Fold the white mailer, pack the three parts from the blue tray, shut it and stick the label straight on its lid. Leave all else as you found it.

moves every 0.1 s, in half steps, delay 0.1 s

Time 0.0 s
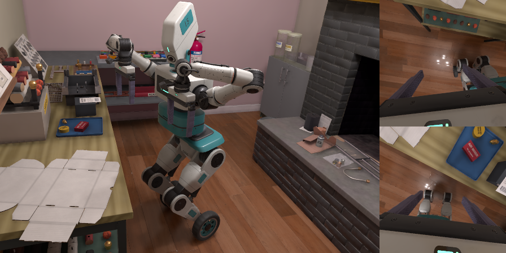C525 R428642619500600500441500580128e402588688 L498646547500600500440500580128e571591559

hold
R500496500 L500496500
R500484500e500484500 L500484500e500484500
R500468500e500466500 L500468500e500466500
R500456500e500456500 L500456500e500456500
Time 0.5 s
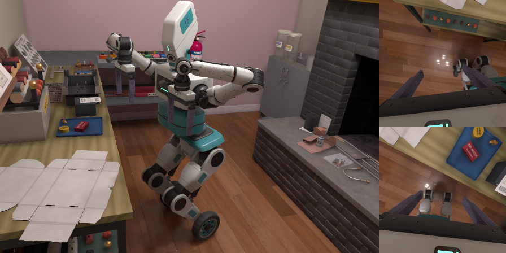C525 R428639619500600500441500580128e402586688 L498643547500600500440500580128e571590560

R500448500e503454500 L500448500e499454501
R500450500e503456500 L500448500e499454501
R500458500e500460500 L500458500e500458500
R500460500e500460500 L500462500e500460500
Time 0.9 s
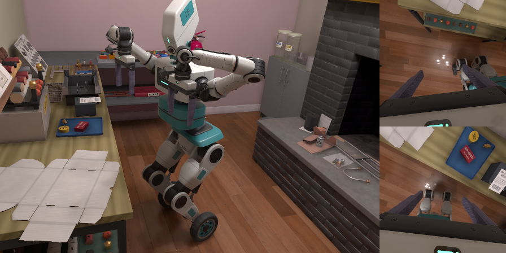C525 R428629619500600500441500580128e403576688 L498632547500600500440500580128e571580560

R500460500e500460500 L500462500e500460500
R500462500e500460500 L500462500e500460500
R500462500e500460500 L500462500e500460500
R500466500e497462500 L500466500e501464499
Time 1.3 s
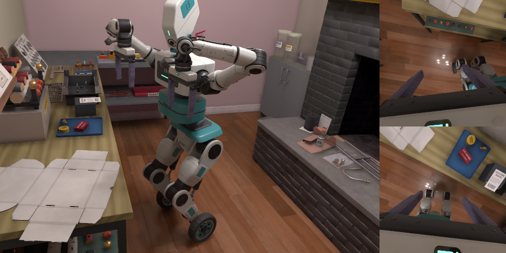C525 R428620619500600500441500580128e403567688 L498624547500600500440500580128e571571560

R500478500e496470502 L500478500e503472497
hold
hold
hold
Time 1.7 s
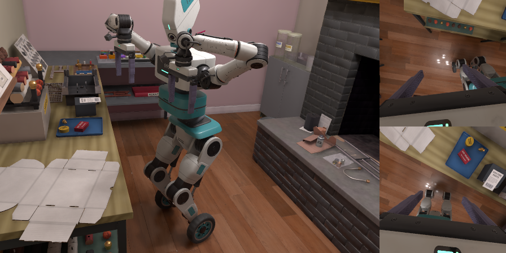C525 R428616619500600500441500580128e402562689 L498620547500600500440500580128e571565559

hold
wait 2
L500502497
L500510494499500504500
L496520489498500509500e516536482
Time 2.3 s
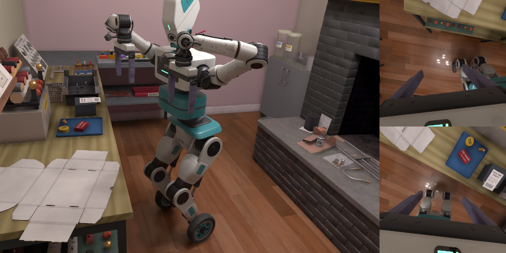C525 R428616619500600500441500580128e402562688 L498620547500600500440500580128e571565559

L495530485498502511500e517552475
L489538482498502514500e517566472
L482542484497502516500e515576471
L474544487496504520500e512586471
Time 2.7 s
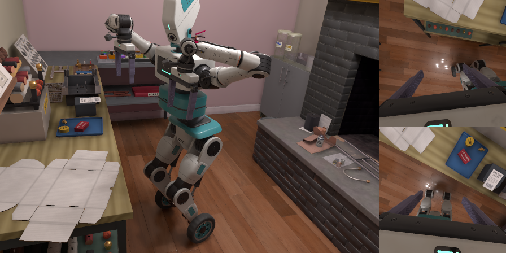C525 R428616619500600500441500580128e402561688 L496626544492600499441496581128e575576555

L465544491496504523500e508594473
L457542494494504524500e503598476
L450536499496504526500e493600478
L445528505496504526500
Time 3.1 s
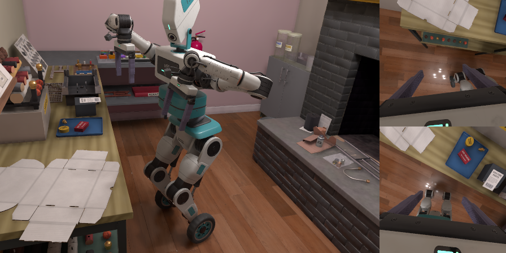C525 R428616619500600500441500580128e402561689 L489636542475597496445489583128e576596549

L445522508496502526500
L448514510496502523500
L454508510497502521500e477564496
L462504509498502517500e477562496
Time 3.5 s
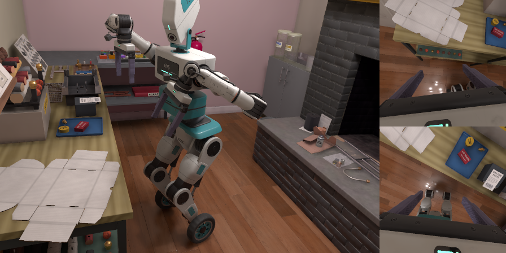C525 R428616619500600500441500580128e402561689 L477641543457590495450481584128e573615546

L472500507499502513500e479544497
L485498505499502507500
hold
hold
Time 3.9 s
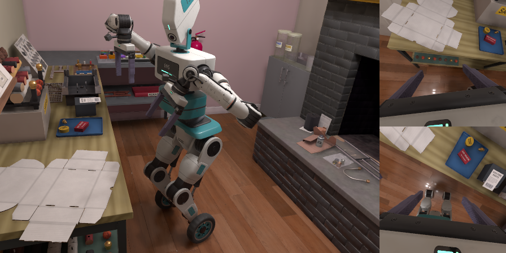C525 R428616619500600500441500580128e402561688 L471641545448585494453477585128e569625545

hold
B500500503
B500500509
B500500518
B500500527
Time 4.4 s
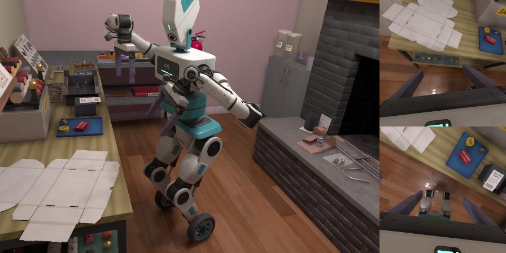C525 R428616618500600500440500580128e402561687 L472641545448585494452477585128e570625546

L503500500500498500500 B500500536
R501500499 B500500544
B500500552
B500500559
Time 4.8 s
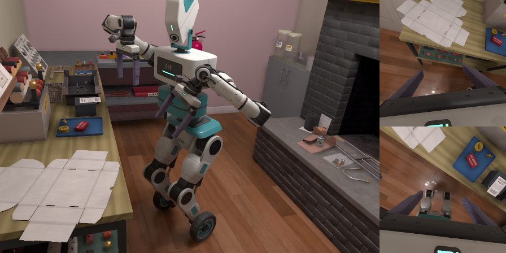C525 R434616610500600500432500573128e401561676 L486641542449585488443477579128e583625553

B500500565
B500500569
B500500573
B500500577
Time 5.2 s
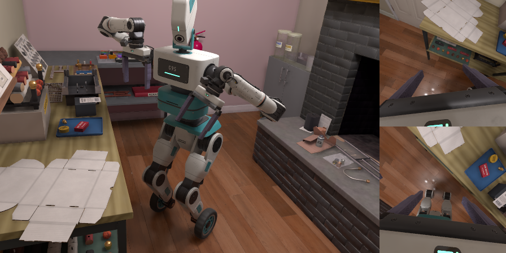C525 R447616597500600500419500558128e401561655 L511641540452585478429477566128e604625570

L503502500 B500500579
B500500580
L500500500 B500500579
B500500578
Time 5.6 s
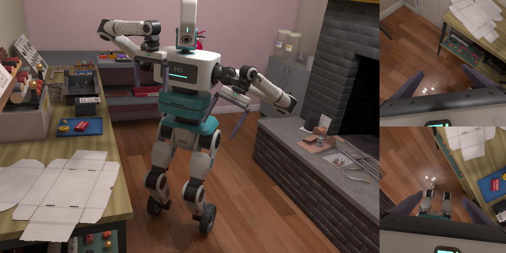C525 R466616584500600500407500537128e407561630 L542642545459585468415477547128e624626597

B500500576
B500500574
B500500570
B500500564
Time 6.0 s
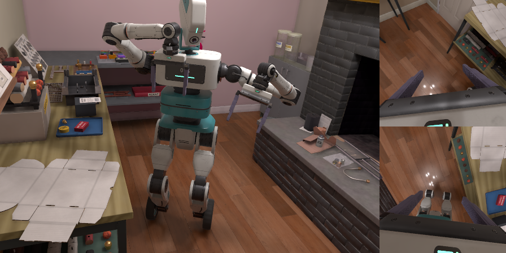C525 R486616577500600500401500514128e419561608 L570641556468585459406477526128e638625626

B500500557
B500500551
B500500544
L499500499 B500500536
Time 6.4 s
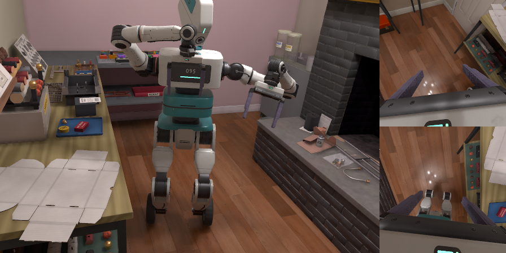C525 R503616575500600500400500496128e431561593 L589641569476585454403477508128e643625650

B500500527
B500500518
R497500500 L499500499 B500500509
B502500502
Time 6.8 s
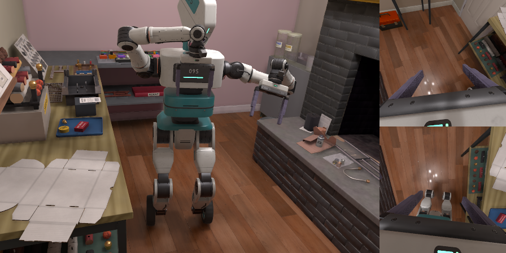C525 R512616575500600500401500487128e438561586 L597641577480585452403477500128e644625663

B508500499
R501500499 B517500500
B526500500
B533500500
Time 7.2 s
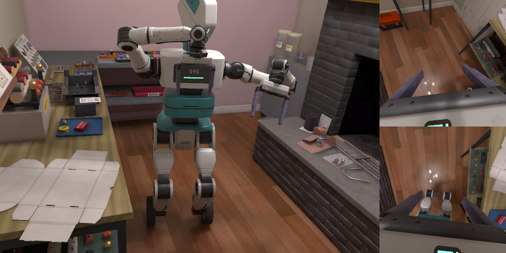C525 R512616572500600500401500487128e439561583 L597641574480585452403477499128e645624659

B540500500
B547500500
B553500500
B558500500
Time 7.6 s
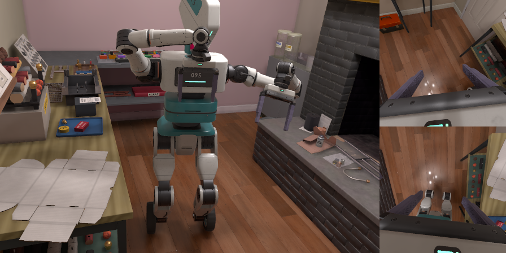C525 R515616551500600500401500487128e442561559 L600641554480585452403477499128e648624636

B562500500
B565500500
B568500500
B569500500
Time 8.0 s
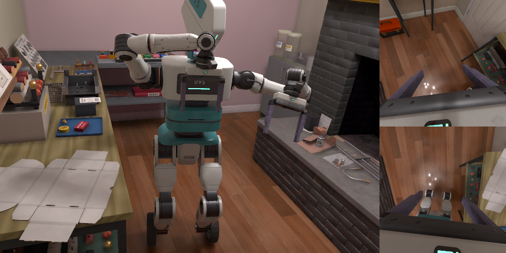C525 R518616527500600500401500487128e445561539 L603641530480585452403477499128e651624615

B569500499
B569500499
B567500500
B564500500
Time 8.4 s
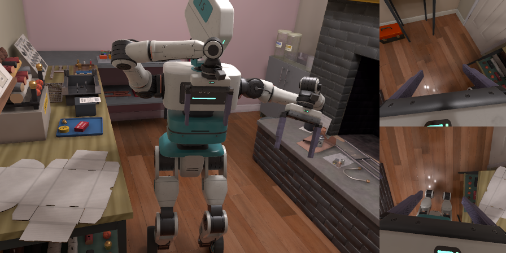C525 R522616493500600500401500487128e450561501 L608641495480585452403477499128e656624577

B560500500
B556500500
B551500500
B544500500
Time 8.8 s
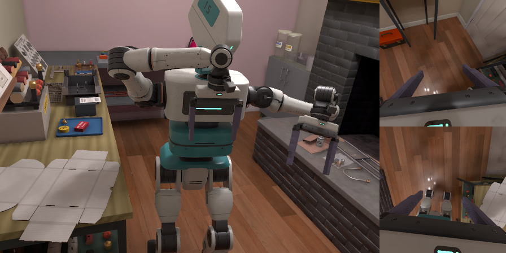C525 R525616470500600500401500487128e452561481 L611642472480585452403477499128e658624558

B537500500
B530500500
B522500500
B514500500
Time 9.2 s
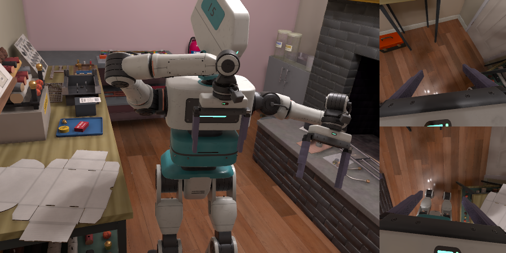C525 R528616453500600500401500487128e454561464 L613642455480585452403477499128e660624541

B506500499
B501500497
B499500491
B500500483
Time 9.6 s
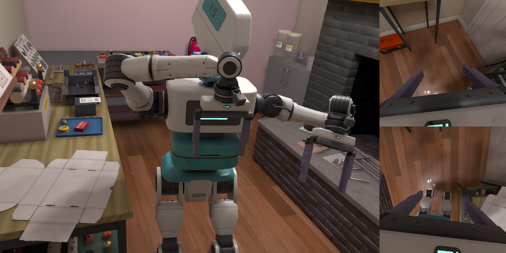C525 R528616449500600500401500487128e455561461 L613641451480585452403477500128e661624537

B501500476
R499500499 L499500499500502500500 B501500470
B500500463
B500500456
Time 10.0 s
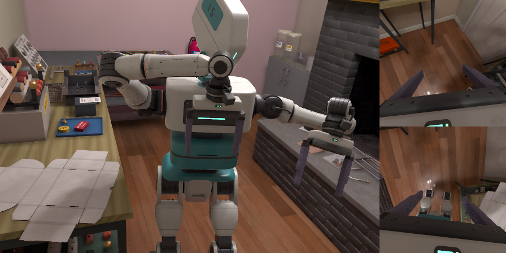C525 R521616449500600500400500494128e449561466 L607642445476585454403477507128e660624527

B500500450
R499500499 L499500499 B500500445
B500500440
B500500435
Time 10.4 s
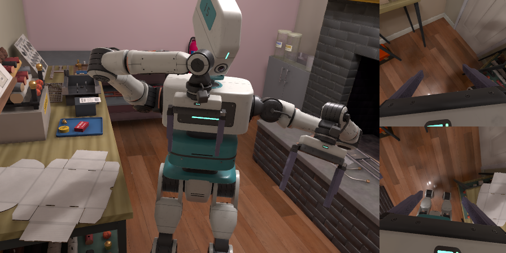C525 R507616450500600500400500509128e438561478 L591642434470585458405477522128e656624507

B500500431
B500500427
R499500501 B500500424
B500500422
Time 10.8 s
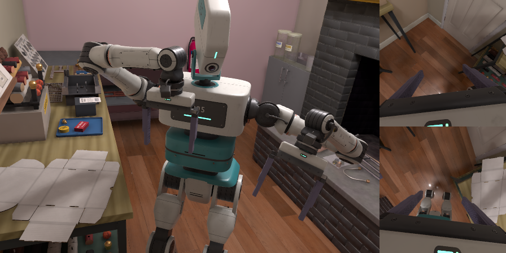C525 R486616457500600500406500533128e424561503 L563642421460585466413477544128e642624472

B500500420
L499500499 B500500418
B500500417
B500500417
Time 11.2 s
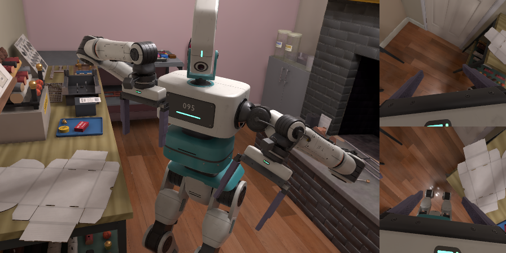C525 R468616467500600500415500552128e418561523 L536642415454585476425477562128e627624451

B500500418
B500500420
B500500422
B500500424
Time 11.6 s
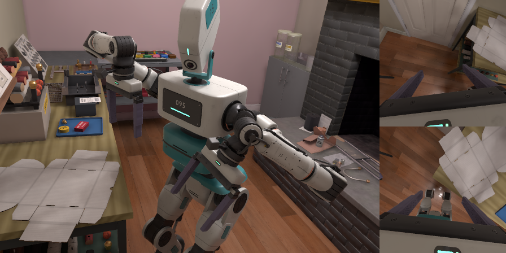C525 R451616484500600500431500572128e417561550 L503642416449585488443477579128e601624428

B500500426
B500500430
B500500434
L501500501 B500500439
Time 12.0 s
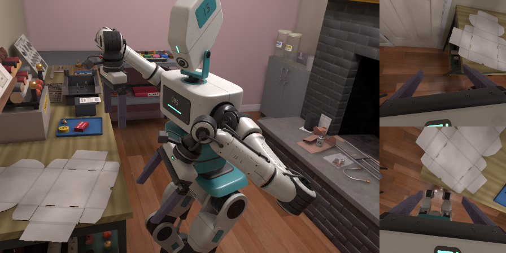C525 R440616502500600500449500586128e421561574 L475642424448585500462477590128e573624414

B500500444
B500500450
R501500499 B500500456
B500500462
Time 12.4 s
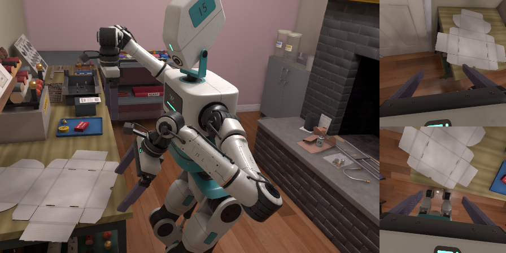C525 R433616519500600500466500594128e430561594 L453642436449585510480477595128e545624406

L501498499 B500500468
B500500475
B500500482
R500500497 L501500499 B500500490
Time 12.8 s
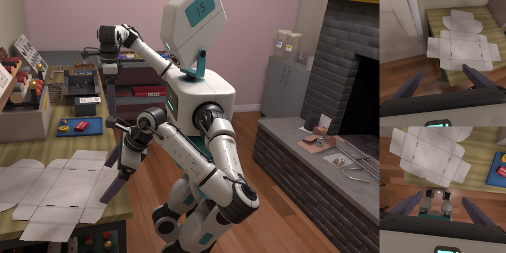C525 R432616527500600500475500597128e435561601 L444641442450585514489477597128e534624405

hold
hold
hold
hold
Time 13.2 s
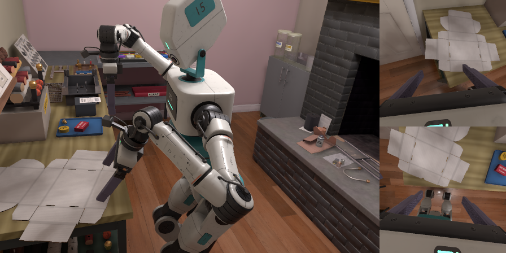C525 R432616527500600500476500597128e435561601 L443641443450585515490477597128e534625405

R498528506500504500460 L490516502498502493460e488486495
R496560510497508500460 L482536503496506483460e464482492
R491588516496510499460 L473552500494508473460
R490608520496512499500 L468566503492510469500
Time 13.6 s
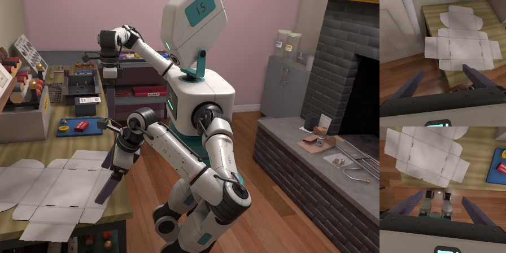C525 R431622528500600499479501598128e433564604 L441645443456588515490479597128e530622404

R490624520496514499500e478546531 L461578508489514464500e385536521
R491628522496516499460e479546527 L458582508489514461500e392510522
R490628523496516499460e479552524 L462584507489514461500e405492523
R491628522496516499472e480556520 L468586506491512465460e422488522
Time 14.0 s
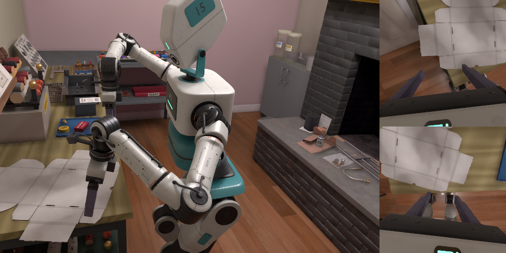C525 R429652534500600496491504600057e427577612 L432663445486599511496489599103e501628410

R492622515497512500500e481554510 L479580506494506479460e456492514
R496610507497508500500e481550497 L490570505497502495467e490506505
R499586501 L497556503
R500562497 L499542504
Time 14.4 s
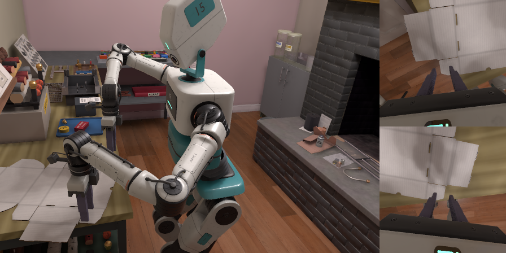C525 R428678537501600494499506600040e423588612 L428680446501600506500494600040e495629412

R498538496 L499526501
R500520497 L501518501
R500510500 L500510500
hold
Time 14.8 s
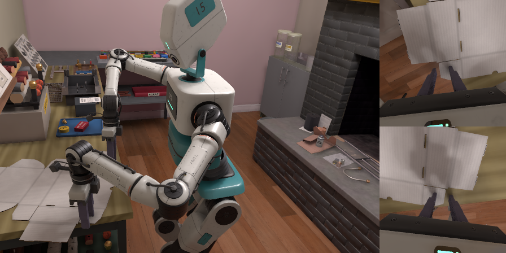C525 R428684536500600494499506600040e422591610 L428685446499600506499494600040e496630412

hold
R499506489496500499500 L501504508501500499500
R500502476494500500500 L500502518504500498500
R500502470 L499502523
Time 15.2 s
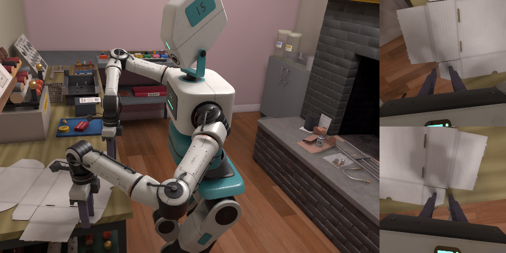C525 R428684536500600494499506600041e422591610 L428685447500600507499493600040e496630413

R500502476 L500502516
R499502483 L499500510
R498500487497500500500 L499500507497500500500
R498496487503500500500 L499496507492500501500
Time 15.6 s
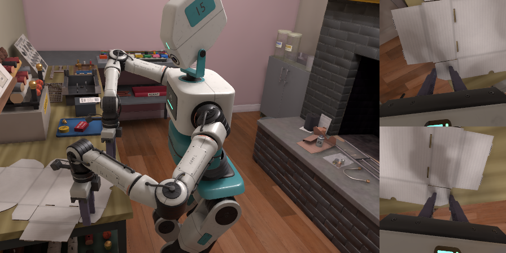C525 R428684533500600494499506600041e422591607 L428685449500600507499493600041e495631413

R499492489508500499500 L502492510489500501500
R503492497507498501500 L511492518492498501500
R506492508501494501500 L523496528497496500500
R511494521497490500500 L538498542503492500500
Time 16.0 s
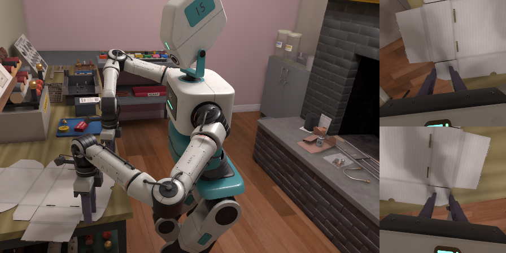C525 R428684533500600501498499600041e422590603 L430683450500600498497502600042e493631414

R513496530497488500500 L548500551504488498500
R516498536497484500500e507490541 L559500560504486498500
R518498540496482499500 L566500567504484501500
R517496539496484499500 L562498566504484501500e508498497
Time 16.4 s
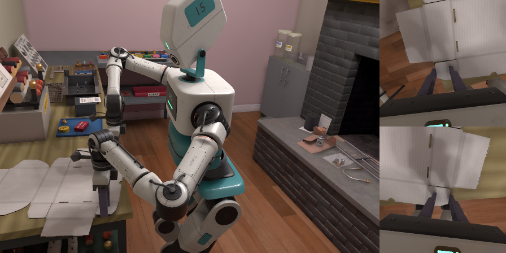C525 R431684542500600502488498599041e423589609 L441683460500600498487502599042e496632413

R515496532497486500500 L555500559506486500500e500484497
R513496522497488500500 L541500547507490498500e500490497
R508496512496492499500 L529498536506494500500
R504488501 L514492526
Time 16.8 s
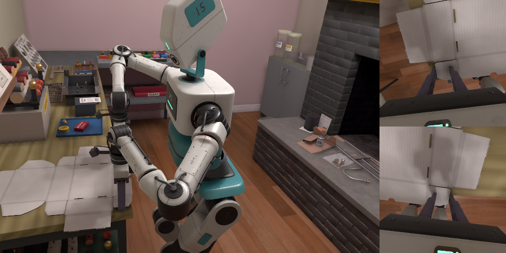C525 R434683550499600501478498598041e425588618 L452683469500600498478502597042e497631412

R504480493496498499500 L503482518506500500500
R503470484491498498500 L498474517510500501500
R504466480486500495500 L497470519516500503500
R504468480480500496500 L496470520520500504500
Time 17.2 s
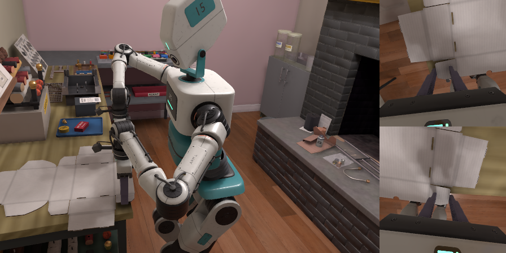C525 R434679550500600499477501597041e426587621 L453679471499600500476499597042e496630412

R503472481478500494500 L495474517523502504500
R499488499480500496500 L500490500520502504500
R494504519483500495500 L506508481517500505500
R493528526489500498500 L507528474511500502500
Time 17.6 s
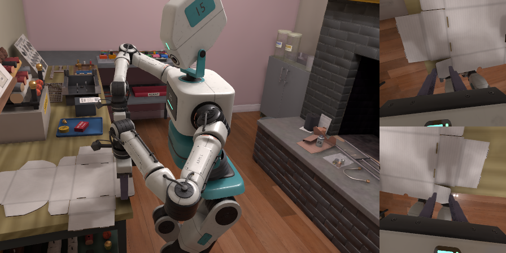C525 R434675550503599486477514596040e429588630 L453675472497599514477486596040e502628409

R496544520493500499500e510524531 L506542478506500502500
R496540510 L502540489
R499524501 L500526497
R501510499
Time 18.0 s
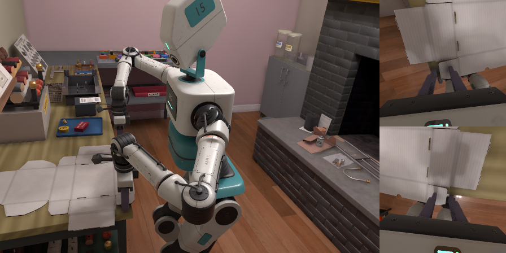C525 R434683553504598481478519596040e432594637 L454683468495598518477481596040e513628407

R500502500
hold
hold
R499502492500498500500 L496502510
R498502485 L494502519501498499500
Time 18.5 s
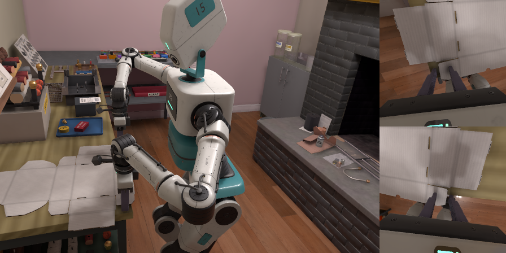C525 R434683553504598481478519596040e432594637 L454684468495598518477481596040e513628407

R498502485499500499500 L494502519503498500500
R499498489496500499500 L496498510506500502500
R501490490490498499500 L498490509510500504500
R502478489484500497500 L496480510513500503500
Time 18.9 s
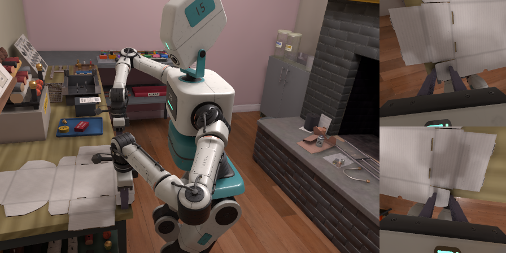C525 R433683551505598481477519595040e430594635 L453683471495598519477480595041e511629407

R505468486483500495500 L497470516517500505500
R506462478483500495500 L494462522519500506500
R508464470486500495500 L493464529514502505500
R509468465491500498500 L491468535509502502500
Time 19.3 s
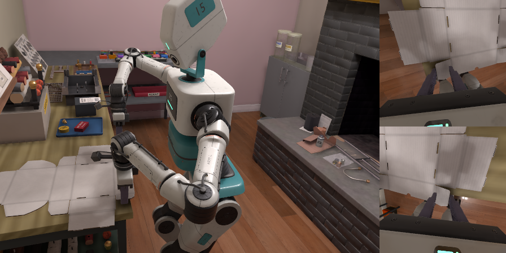C525 R434676548507595470478531592040e434594641 L452676474492595530477469592041e514626406

R510474461 L490474539
R512482460e482482463 L488482540
R510490458501500501500e479480455 L490490542499500499500
R510496458504500501500e478478443 L490496542494500498500
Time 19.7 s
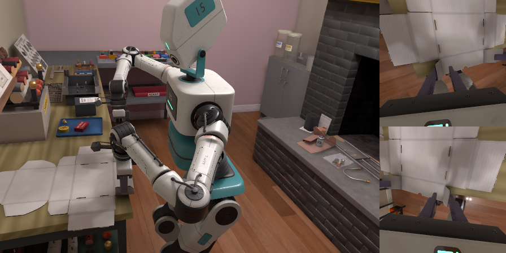C525 R436671540508594468478533592040e431592636 L450672481492594532478467592041e507628408

R510502458e480488447 L488502540
R510506461501500501500 L488506540
R510514461504500501500 L490514539497500500500
R510522461506500502500 L491522537493500499500
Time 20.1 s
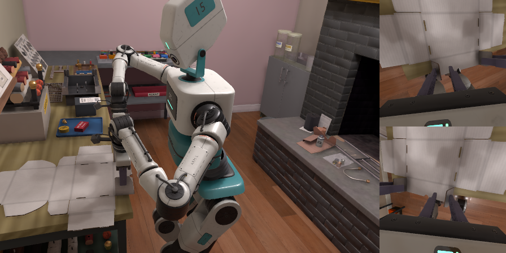C525 R438671532507595471477530593040e427588624 L448672490493595530477470593041e496631413

R508530467504500501500 L491530532494500498500
R507534474504500501500 L492534527496500499500
R505534483504500501500 L495534517497500500500
R502532491 L499530510497500500500
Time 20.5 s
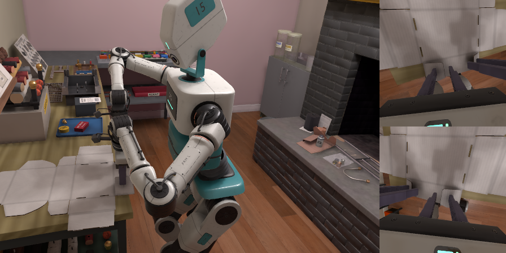C525 R440677524506597475477526594040e423590612 L446678497494597525477474594041e487635419

R501522499501500501500 L499524504
R500516500 L500516500
L500514500
R499512501500500497500
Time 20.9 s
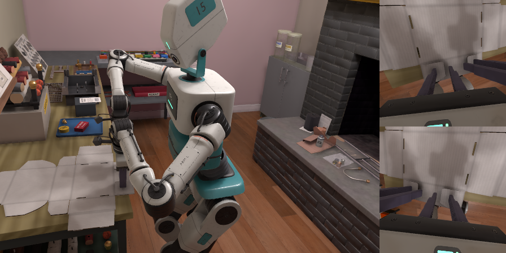C525 R440681523505597477477524594039e422591608 L446681498494597523477476594040e487637420

hold
L500512500501500499500
hold
R500508503 L500508500
